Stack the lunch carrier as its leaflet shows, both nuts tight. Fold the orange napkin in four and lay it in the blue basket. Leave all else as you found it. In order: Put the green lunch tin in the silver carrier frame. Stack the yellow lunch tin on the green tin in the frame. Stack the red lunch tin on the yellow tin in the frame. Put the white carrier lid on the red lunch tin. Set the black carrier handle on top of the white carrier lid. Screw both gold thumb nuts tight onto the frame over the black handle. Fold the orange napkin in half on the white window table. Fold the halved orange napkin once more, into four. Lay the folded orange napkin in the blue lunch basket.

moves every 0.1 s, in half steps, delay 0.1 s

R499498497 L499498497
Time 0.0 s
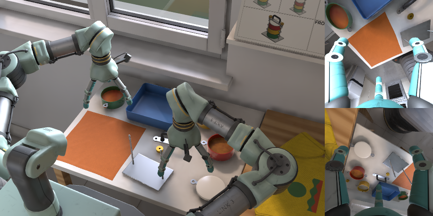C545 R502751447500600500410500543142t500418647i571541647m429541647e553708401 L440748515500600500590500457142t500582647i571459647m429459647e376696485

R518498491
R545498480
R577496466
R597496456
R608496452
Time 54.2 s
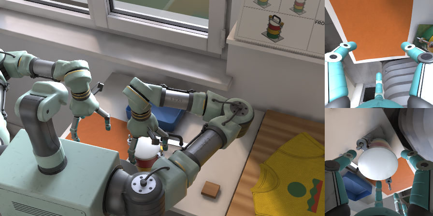C545 R471769474500600500400500503113t500435647i556532647m444532647e538724460 L422770499500600500600500497112t500564647i556468647m445468647e354714514

hold
R499488497
R499466497
R499460497
R499470497
hold
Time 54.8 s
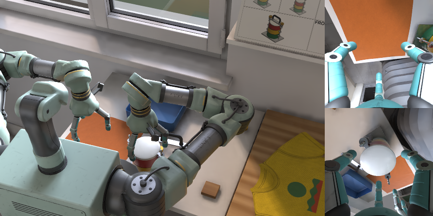C545 R471763474500600500400500503113t500435647i556532647m444532647e538720461 L422770499500600500600500497112t500564647i556468647m445468647e354714514

R500496500
hold
hold
R503474504500496500500t500511500i493496500m507497500
R508452511500490500500t500515500i490494500m510495500
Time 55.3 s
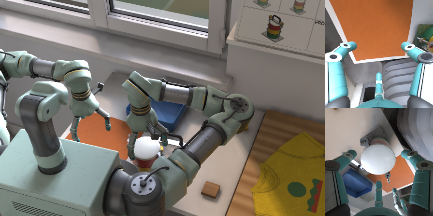C545 R471762474500600500400500502109t500438647i555532647m446531647e538719461 L422771499500600500600500497112t500564647i556468647m445468647e354714514

R512452517500478500500t500512500i490494500m510495500
R513470520500466500500i490494500m510494500
R515486523500458500500i490494500m510494500
R516494526502454501500t500502500i490494500m510494500
R517500524500454500500t500505500i490494500m510494500
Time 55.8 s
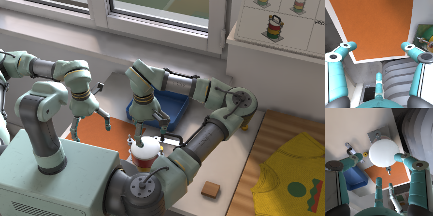C545 R474756479500600500402500480079t500450647i540523647m460523647e539712459 L422770499500600500600500497112t500564647i556468647m445468647e354714514

R516502526500456500500t500511500i489494500m511494500
R515506523500456500500t500512500i489494500m511494500
R515510523500456500500t500512500i495497500m505497500
R514512522502454501500t500509500
R514512522502456501500t500506498i491495497m509495497
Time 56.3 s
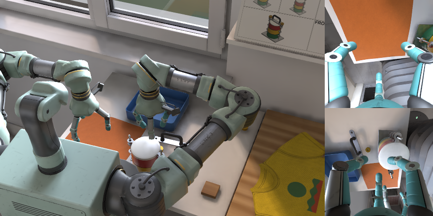C545 R478758485499600499417499444049t500466647i527516647m473516647e541710457 L422770499500600500600500497112t500564647i556468647m445468647e354714514

R514514522502456501500t500503500i498499500m502499500
R515516520501456498500t500504499i495497498m505497498
R513516520501454498500t500511497i489494495m511493495
R513516520500454500500t500501500i499500500m501499500
R513518520500456500500t500498501i505503502m495503502
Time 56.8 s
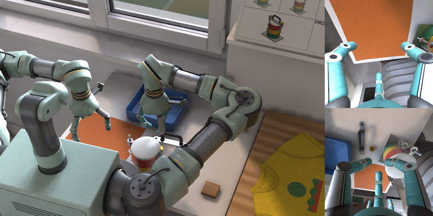C545 R481762491500600499442499418027t500475644i517510643m483510643e542709456 L422770499500600500600500497112t500564647i556468647m445468647e354714514

R513518520500456500500
R512518517500456500500
R511518519502454501500
R513518520502456501500
R513518520503456499500
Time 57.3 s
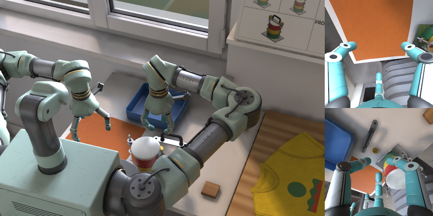C545 R484767496499600499474499403042t500471646i525515646m475514646e542709456 L422770499500600500600500497112t500564647i556468647m445468647e354714514

R513518520501456498500
R511518519500454500500
R511518519500454500500
R512518517502456501500
R514518518502456501500
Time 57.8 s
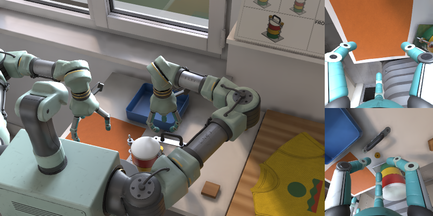C545 R487771500500600499507499400042t500471646i525515646m475515646e542710456 L422770499500600500600500497112t500564647i556468647m445468647e354714514

R514518518500456500500
R513520520500456500500
R511520519501456498500
R513518520503454499500
R513518520500454500500
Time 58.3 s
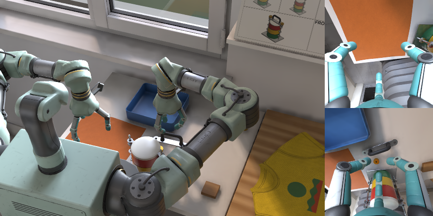C545 R490777505500600500544500410042t500471646i525515646m475515646e541710457 L422771499500600500600500497112t500564647i556468647m445468647e354714514

R513518520500456500500
R512518517500458500500
R506510510502472501500
R503502504502486501500
hold
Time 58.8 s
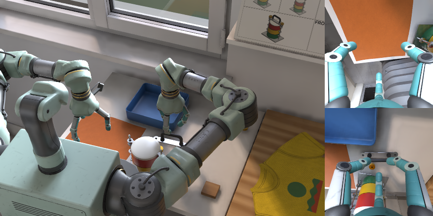C545 R493780509500600500566500425042t500471646i525515646m475515646e540711458 L422771499500600500600500497112t500564647i556468647m445468647e354714514

hold
hold
R499522497
R500546496501498498500
R500556496
R499546497
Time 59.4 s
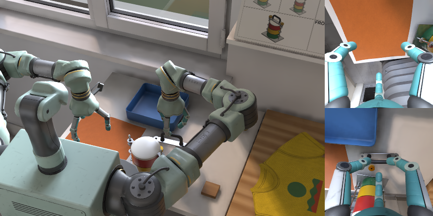C545 R493785508500600500567500426042t500471646i525515646m475515646e540715458 L422770499500600500600500497112t500564647i556468647m445468647e354714514

R499526497500500500500
R499510497
hold
hold
Rt500503500i497498500m503498500
Rt500504500m504498500
